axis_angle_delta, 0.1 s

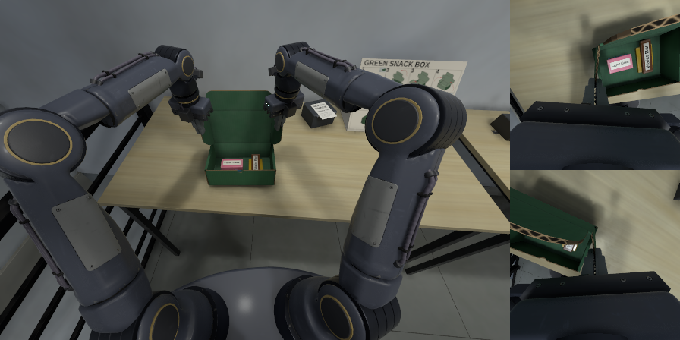R 569 -132 194, 11 5 -99, 40 -92 0, 2. L 568 129 196, 10 -5 -99, -40 -92 0, 2. Base. Head -5 52. Camera 47 -7 632, 61 -5 -79, -9 -100 0

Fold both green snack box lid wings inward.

right position: -0.7 1.6 -0.2; rotation: 0.02 -0.09 -1.00 16.6; gripper: 0.0
left position: -0.8 -1.5 -0.4; rotation: -0.01 -0.12 0.99 16.1; gripper: 0.0
base: 0.0 0.0 0.0
